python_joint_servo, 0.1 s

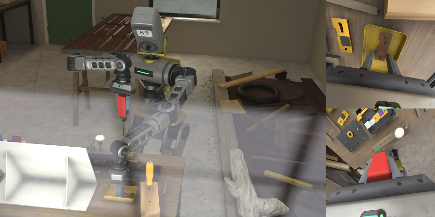R joints 100 8 -80 103 -77 99 93, 328 40 271, 0 0 -100, 6 -100 0, 42. L joints 75 17 -91 31 87 -75 -50, 605 237 17, 0 0 -100, 90 43 0, 36. Torso joints 401. Base. Camera 1733 1149 1027, -78 -49 -39, -55 84 3
right.servo_j([1.748, 0.141, -1.394, 1.797, -1.351, 1.725, 1.628])
right.gripper.move(0.042)
left.servo_j([1.312, 0.291, -1.587, 0.539, 1.520, -1.312, -0.874])
left.gripper.move(0.036)
torso.move(0.401)
base.move(0.000, 0.000, 0.000)

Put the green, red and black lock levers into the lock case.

right.servo_j([1.750, 0.140, -1.392, 1.797, -1.349, 1.726, 1.629])
right.gripper.move(0.032)
left.servo_j([1.331, 0.316, -1.583, 0.590, 1.515, -1.334, -0.849])
